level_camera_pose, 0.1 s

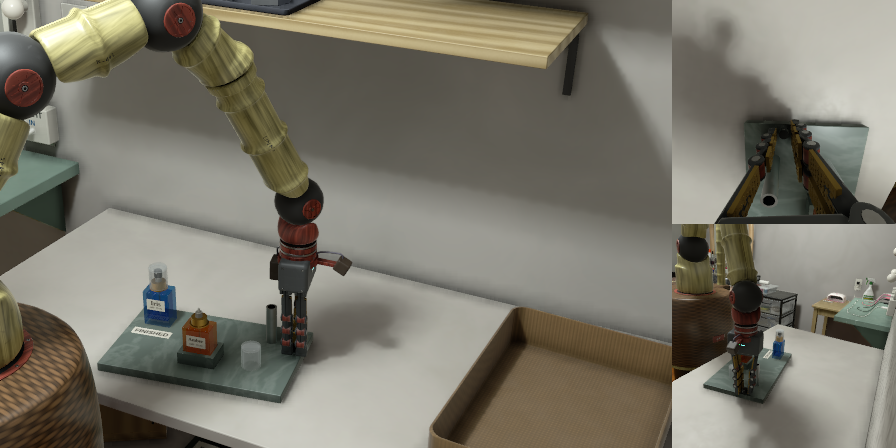R -44 952 1458, -1 100 0, -17 0 -99, 23. Camera 990, 1 44 90, 100 -3 0
R489738614499600500483500401023

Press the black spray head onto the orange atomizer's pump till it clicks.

R489738614500600500483500401008
